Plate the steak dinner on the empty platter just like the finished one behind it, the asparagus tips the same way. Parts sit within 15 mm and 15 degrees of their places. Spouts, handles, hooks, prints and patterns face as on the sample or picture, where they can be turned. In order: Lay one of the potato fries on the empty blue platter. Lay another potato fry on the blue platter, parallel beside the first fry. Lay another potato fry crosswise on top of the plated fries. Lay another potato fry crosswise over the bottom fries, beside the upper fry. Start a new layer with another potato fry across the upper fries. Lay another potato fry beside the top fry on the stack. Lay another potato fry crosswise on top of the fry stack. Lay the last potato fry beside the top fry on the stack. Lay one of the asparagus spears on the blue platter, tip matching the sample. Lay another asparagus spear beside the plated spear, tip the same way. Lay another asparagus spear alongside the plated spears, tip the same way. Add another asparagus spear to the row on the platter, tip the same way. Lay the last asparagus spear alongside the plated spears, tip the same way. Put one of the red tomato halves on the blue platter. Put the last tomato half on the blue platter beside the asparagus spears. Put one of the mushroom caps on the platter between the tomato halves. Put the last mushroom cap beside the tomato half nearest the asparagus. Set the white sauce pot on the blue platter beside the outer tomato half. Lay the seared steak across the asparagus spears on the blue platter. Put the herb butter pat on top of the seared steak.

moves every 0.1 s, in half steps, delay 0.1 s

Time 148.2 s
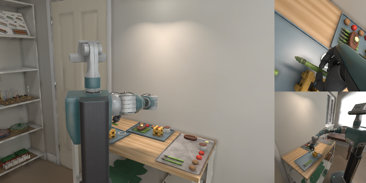C513 R455651620483596477558529576002t518534606i518557608m507544564r490543557l478541552e523591575

R377516553500502502500
R384530549500502502500
R405554541500502502500
R433572528e408524501
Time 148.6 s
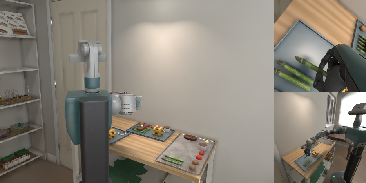C513 R428656632481595476559531575002t518534606i518557608m507544564r490543557l478541552e497594582

R466572514e443526495
R491556504
R502532500
R501512498
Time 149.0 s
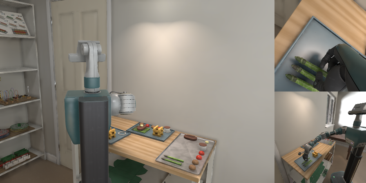C513 R421668635481595476559531574002t518534606i518557608m507544564r490543557l478541552e485599581

hold
R499498496500502500500
hold
hold
